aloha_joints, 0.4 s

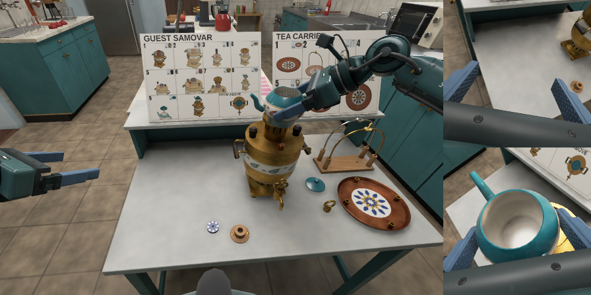R joints 80 54 -67 92 -72 60 -30, 567 -173 1100, 35 68 -65, 89 -46 0, 103. L joints -2 45 23 136 -113 78 -2, 423 293 1049, 72 -38 -58, -47 -88 0, 102. Torso joints 411. Base. Camera 115 -3 1348, 76 -2 -65, -3 -100 0
[-0.038, 0.784, 0.406, 2.377, -1.980, 1.362, -0.031, 0.93, 1.402, 0.940, -1.178, 1.599, -1.262, 1.054, -0.528, 0.94, 0.411, 0.000, 0.000, 0.000]

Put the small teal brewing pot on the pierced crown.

[-0.041, 0.782, 0.408, 2.378, -1.980, 1.362, -0.033, 0.93, 1.417, 0.832, -1.181, 1.387, -1.244, 1.089, -0.640, 0.83, 0.411, 0.000, 0.000, 0.000]
